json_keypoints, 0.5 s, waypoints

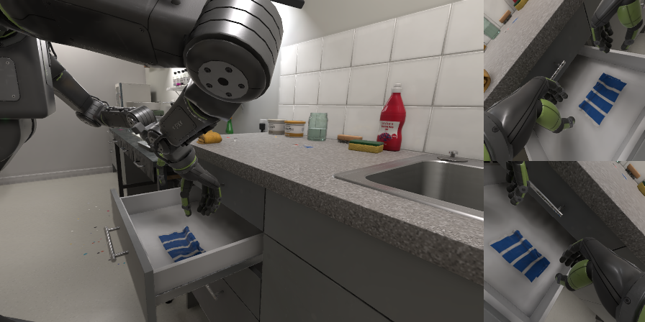R 369 -97 786, -12 4 -99, 97 22 -11, 24, tips 15 27 124, 21 66 125, 4 66 125, -12 67 121, -28 68 109. L 376 101 807, -9 -2 -100, -89 44 7, 43, tips 15 -18 124, 21 -75 125, 4 -76 125, -13 -76 122, -27 -78 109. Base. Camera 134 -647 1052, 55 80 -22, 83 -56 2
{"right": {"points": [382.8, -102.3, 905.1, 347.2, -101.7, 788.4, 389.8, -92.2, 783.7], "thumb": [14.9, 27.4, 124.3], "index": [21.2, 66.3, 125.4], "middle": [3.8, 66.4, 125.2], "ring": [-12.0, 66.9, 121.3], "little": [-27.8, 68.5, 109.2]}, "left": {"points": [386.5, 103.9, 926.1, 348.1, 114.8, 808.7, 404.0, 87.1, 804.5], "thumb": [14.6, -17.9, 124.5], "index": [20.9, -75.4, 125.2], "middle": [4.2, -75.6, 125.3], "ring": [-12.6, -76.0, 121.6], "little": [-27.3, -77.6, 109.2]}, "base": [0.0, 0.0, 0.000]}

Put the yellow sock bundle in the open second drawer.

{"right": {"points": [368.7, -134.2, 947.2, 337.1, -142.9, 829.7, 379.3, -131.4, 825.7], "thumb": [14.9, 27.5, 124.3], "index": [21.2, 66.8, 125.3], "middle": [3.9, 66.6, 125.4], "ring": [-12.0, 66.8, 121.3]}, "left": {"points": [393.2, 113.4, 1006.5, 359.6, 147.1, 892.0, 402.7, 102.2, 883.3], "thumb": [14.7, -17.7, 124.5], "index": [20.9, -75.4, 125.1], "middle": [4.2, -75.7, 125.3], "little": [-27.4, -77.8, 109.2]}, "base": [0.1, 0.1, 0.000]}
